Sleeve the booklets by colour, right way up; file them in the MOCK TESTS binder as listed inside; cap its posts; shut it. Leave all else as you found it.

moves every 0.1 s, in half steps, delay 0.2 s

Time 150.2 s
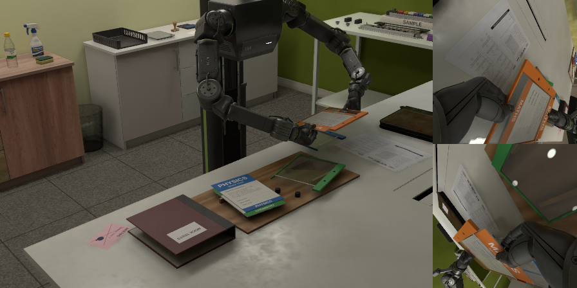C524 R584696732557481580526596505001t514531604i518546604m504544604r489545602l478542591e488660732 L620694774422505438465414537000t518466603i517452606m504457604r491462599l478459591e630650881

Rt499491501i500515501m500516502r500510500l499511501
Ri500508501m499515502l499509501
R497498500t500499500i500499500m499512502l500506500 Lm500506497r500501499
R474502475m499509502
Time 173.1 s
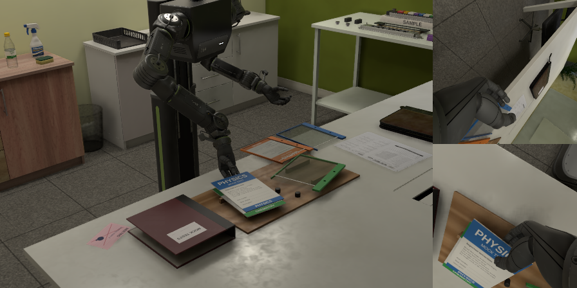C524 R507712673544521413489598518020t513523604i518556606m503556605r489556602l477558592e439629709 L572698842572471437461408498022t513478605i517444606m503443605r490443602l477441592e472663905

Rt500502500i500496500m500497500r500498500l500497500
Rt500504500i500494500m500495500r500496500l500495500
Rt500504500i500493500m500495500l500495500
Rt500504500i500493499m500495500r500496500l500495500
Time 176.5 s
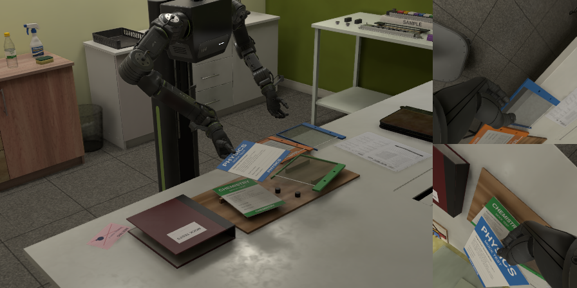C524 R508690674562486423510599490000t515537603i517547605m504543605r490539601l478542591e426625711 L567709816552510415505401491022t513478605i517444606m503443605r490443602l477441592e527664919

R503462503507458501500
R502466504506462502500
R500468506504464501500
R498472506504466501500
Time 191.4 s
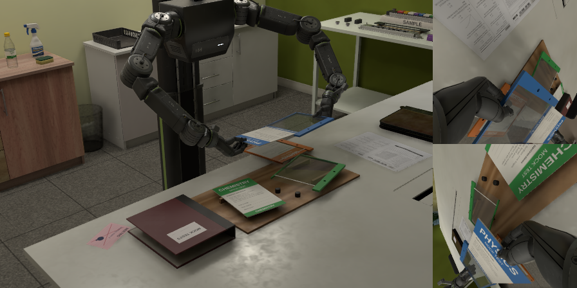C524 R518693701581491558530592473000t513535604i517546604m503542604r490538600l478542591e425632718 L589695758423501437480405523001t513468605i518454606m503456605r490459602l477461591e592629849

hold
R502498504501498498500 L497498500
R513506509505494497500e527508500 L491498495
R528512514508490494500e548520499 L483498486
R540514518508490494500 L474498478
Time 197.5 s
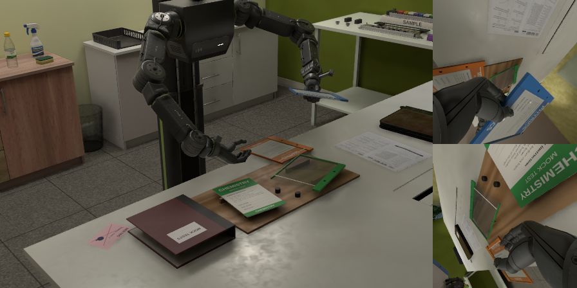C524 R519696696577484562535592480024t512521605i517557605m503557605r490557602l477559592e436637719 L589670758494464407503407536001t513469605i518455606m504456605r489458601l477461591e589637876

L476552588505458488500
L476554588505458488500e373586570
L474556588505458488500e362578561
L471556586505458488500e349570552
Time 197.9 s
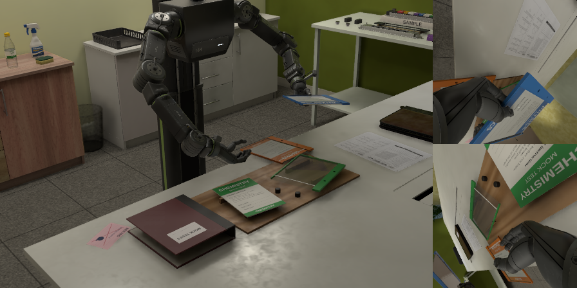C524 R519696696577484562535592480024t512521605i517557605m503557605r490557602l477559592e436637719 L585679773514469406489405530001t513469605i518455606m504456605r489458601l477461591e572655892

L468558586505458488500t502457471r501505498l500502499e333564540
L469562582505458488500e323554527
L470566577504462490500e319544510
L475570563502468491500e333536490
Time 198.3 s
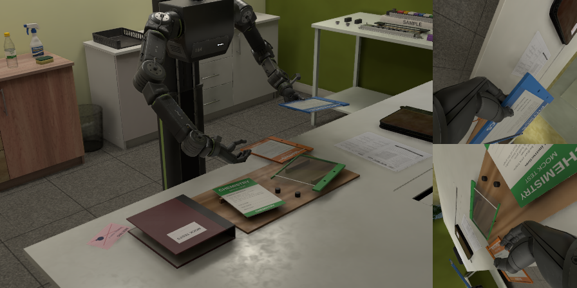C524 R519696696577484562535592480024t512521605i517557605m503557605r490557602l477559592e436637719 L581689789534472410476405521001t513469605i518455606m504456605r489458601l477461591e547667903

L479574545501478493500
L486580525501486496500
L491586511
R500498503 L495570503
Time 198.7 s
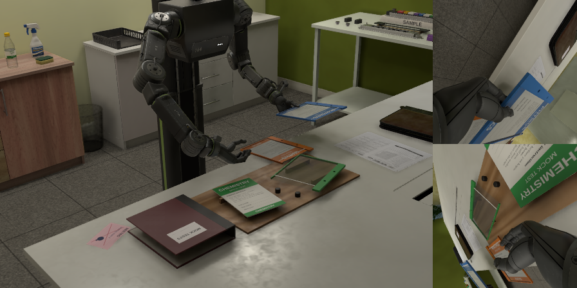C524 R519696696577484562535591480024t512521605i517557605m503557605r490557602l477559592e436637719 L578702800548471417467406513001t513469605i518455606m504455605r489458601l477461591e519673903

hold
L497514500
L499502502
hold
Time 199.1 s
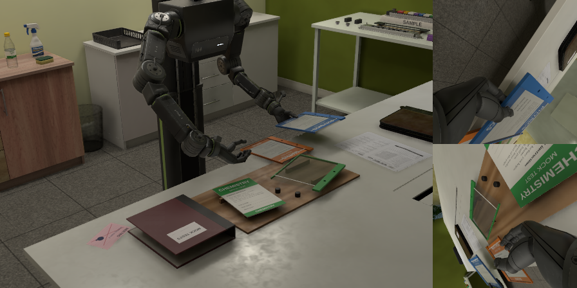C524 R519696696577484562535592480024t512521605i517557605m503557605r490557602l477559592e436637719 L577713800550472418467407512001t513469605i518455606m504455605r489458601l477461591e507677895

hold
L500508500502498507500
L500524500507496517500
L500536500510494522500
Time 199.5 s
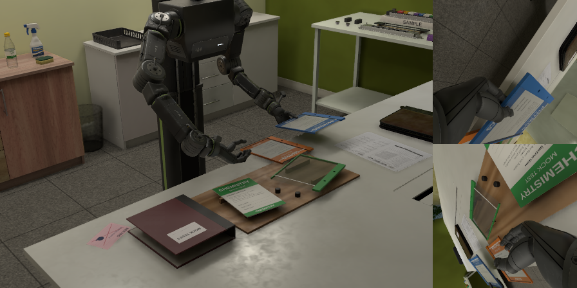C524 R519696696577484562535592480024t512521605i517557605m503557605r490557602l477559592e436637719 L577713800550472418467406512001t513469605i518455606m504455605r489458601l477461591e507677895

L502542501512494523500
L502540501510496519500
L502536501505498512500
L499524502
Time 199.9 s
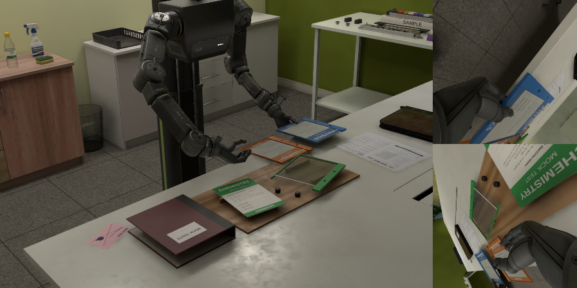C524 R519696696577484562535592480024t512521605i517557605m503557605r490557602l477559592e436637719 L577720800556484418479402505001t513469605i518455606m504455605r489458601l477461591e515677897

L499512502t503458473i496528484
Lt499478491i498515494m500502500r501502499l500501500
Lt499500500i499500500m500499500r500499500l500499500
Lt500501500i500499500
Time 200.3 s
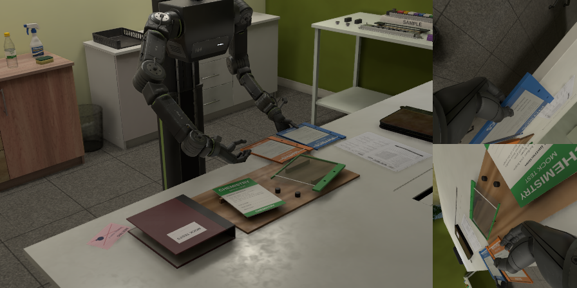C524 R519696696577484562535592480024t512521605i517557605m503557605r490557602l477559592e436637719 L577724800557487419483402503001t513469605i518455606m504455605r489458602l477461591e518677896

Lt500501500i501498500m500498500r500498500l500498500
Lt500501500m500498500r500498500l500497500
L499500502t500502499i500497499m500497499r500497500l499496500
Lt500506499i500489499m500492500r500492500l499487501
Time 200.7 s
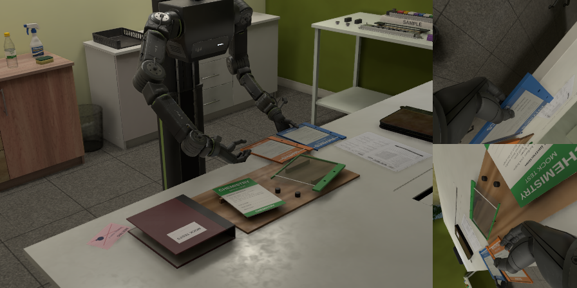C524 R519696696577484562535592480024t512521605i517557605m503557605r490557602l477559592e436637719 L577724800557487419483402504006t513472605i518452607m504453605r489456602l477459591e518678896

Lt500507499i500488498m500490500r500489500l499486501
Li500493499m500493500l500490500
Lt500502500i500499500r500495500l500494500
Li500502500l501496500
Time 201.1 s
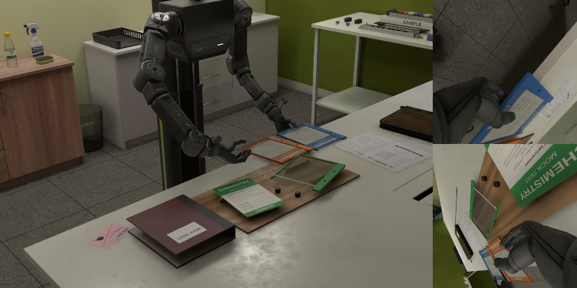C524 R519696696577484562535592480024t512521605i517557605m503557605r490557602l477559592e436637719 L577724800557487419483402504021t513477604i518442605m504445605r489446602l476446592e517678896

hold
hold
R497498503499502502500t500501500m500499500r500499500l500499500 L498500506
R486496509502512507500t500504500i500498500 L485500524
R474492517502526513500t501510498i500495499m500497499 L469500548
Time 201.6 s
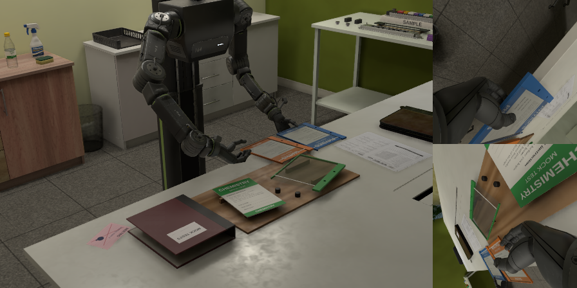C524 R519696696577484562535592480024t512521605i517557605m503557605r490557602l477559592e436637719 L577724800557487419483402504022t513478604i518443605m504443605r489443602l477441592e517678896

R466486526504536517500t500503500i500498500m500499500l500499500 L456500563
R464482529502540515500t500498500 L454494566
R462482531502540515500i500502501 L463474555
R465480531501540514500i500501500 L473448540e478462547
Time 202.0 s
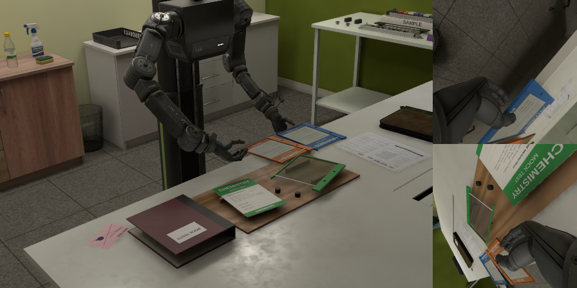C524 R516696697585488552527594477014t513528604i517554605m503555605r490557602l477558592e426633719 L573724806556487418483402504022t513478604i518443605m504443605r489443602l477441592e512675900

R467480532501540514500 L485418527e504458554
R468478533498542514500 L490400518
R468478533498542514500 L493390515
R468476533498542514500 L494394510
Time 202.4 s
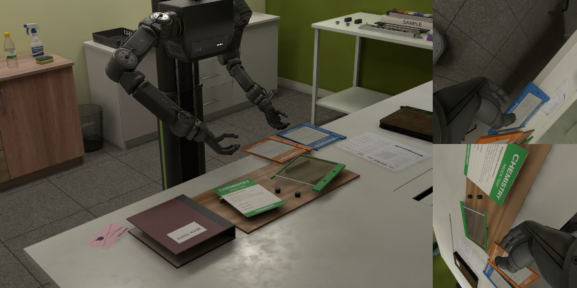C524 R510693702596496529512596474019t513524604i517555605m503556605r490556602l477558592e412626721 L568717814557487418483402503022t513478604i518443605m504443605r489443602l477441592e507668909

R468478533498540514500 L495426506
R468478533497540516500 L497462503
R470480532498540517500
R468482531500540518500
